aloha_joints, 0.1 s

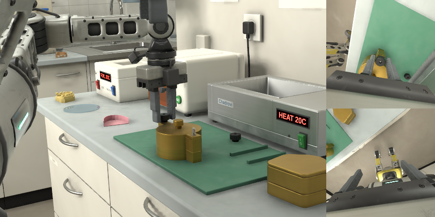R joints 153 7 -100 81 -29 100 -106, 278 29 1250, 0 0 -100, 0 -100 0, 110. L joints 12 103 -11 95 103 -90 -59, 345 519 992, 0 0 -100, 88 48 0, 32. Torso joints 376. Base. Camera 212 -593 1271, 11 97 -23, 99 -13 -4
[0.208, 1.801, -0.191, 1.665, 1.795, -1.568, -1.026, 0.29, 2.662, 0.120, -1.740, 1.408, -0.500, 1.741, -1.853, 1.00, 0.376, 0.000, 0.000, 0.000]

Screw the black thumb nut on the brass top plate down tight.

[0.185, 1.826, -0.196, 1.666, 1.816, -1.541, -0.498, 0.29, 2.662, 0.120, -1.740, 1.409, -0.500, 1.741, -1.853, 1.00, 0.376, 0.000, 0.000, 0.000]
